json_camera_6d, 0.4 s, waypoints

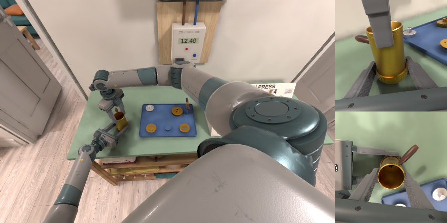R -274 28 825, 0 62 79, 46 -70 55, 62. L -273 77 894, 42 -48 77, 90 35 -27, 71. Base. Head -44 52. Camera 1610, 0 -61 -79
{"right": {"position": [-0.274, 0.028, 0.825], "rotation": [-0.887, -0.364, 0.285, 0.462, -0.699, 0.546], "gripper": 0.062}, "left": {"position": [-0.273, 0.077, 0.894], "rotation": [0.138, -0.805, -0.577, 0.899, 0.346, -0.269], "gripper": 0.071}, "base": [0.000, 0.000, 0.000], "head": [-0.767, 0.906]}

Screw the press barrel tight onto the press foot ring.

{"right": {"position": [-0.274, 0.027, 0.825], "rotation": [-0.592, -0.635, 0.496, 0.806, -0.465, 0.367], "gripper": 0.055}, "left": {"position": [-0.273, 0.077, 0.894], "rotation": [0.138, -0.803, -0.579, 0.899, 0.347, -0.267], "gripper": 0.061}, "base": [0.000, 0.000, 0.000], "head": [-0.766, 0.906]}
